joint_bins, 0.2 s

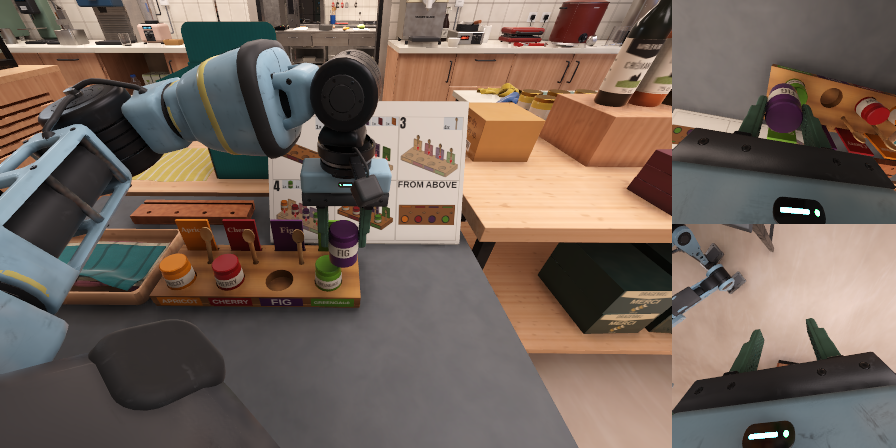R joints -10 104 68 133 113 -99 -9, 358 -330 165, 1 0 -100, 91 -41 1, 60. L joints 138 54 -87 113 103 -100 -79, 470 254 141, 0 1 -100, -64 77 1, 46. Torso joints 286. Base. Head 40 38. Camera 216 56 419, 60 51 -62, 64 -77 0

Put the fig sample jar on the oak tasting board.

130 128 129 127 130 127 128 139 135 151 127 145 133 125 123 83 125 128 128 128 128 128
